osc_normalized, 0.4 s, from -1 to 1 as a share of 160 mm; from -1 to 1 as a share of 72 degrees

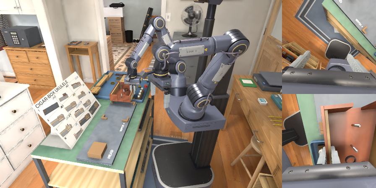R 387 -127 935, -1 -1 -100, 94 -33 -1, 12. L 303 328 1151, 0 0 -100, 30 -96 0, 110. Base. Camera 479 1031 1606, -11 -85 -51, -99 14 -2

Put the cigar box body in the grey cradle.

[0.159, 0.576, -0.022, 0.000, 0.000, 0.000, 1.00, 0.000, 0.000, 0.000, 0.000, 0.000, 0.000, -1.00, 0.000, 0.000, 0.000]
